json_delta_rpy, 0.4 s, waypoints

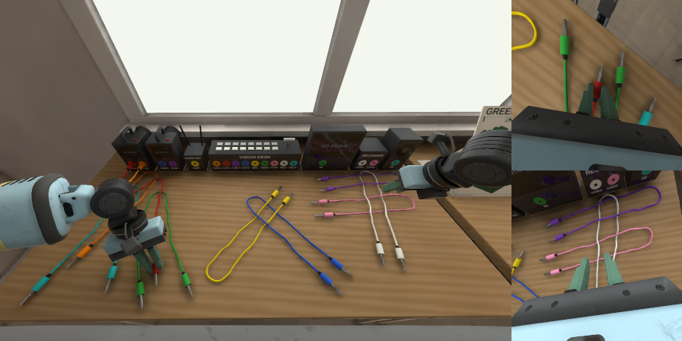R 489 -384 126, 42 1 -91, 1 -100 -1, 27. L 324 261 15, -38 -18 -91, -42 91 0, 13. Base. Head 0 46. Camera 190 0 504, 70 0 -72, 0 -100 0

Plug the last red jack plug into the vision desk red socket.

{"right": {"position": {"x": 0.2, "y": -0.2, "z": -0.2}}, "left": {"position": {"x": 0.1, "y": -1.3, "z": 11.0}, "rotation": {"roll": -0.2, "pitch": -0.2, "yaw": 0.0}, "grip": 0.00}, "base": {"forward": 0.0, "left": 0.1, "turn_left": 0.0}}
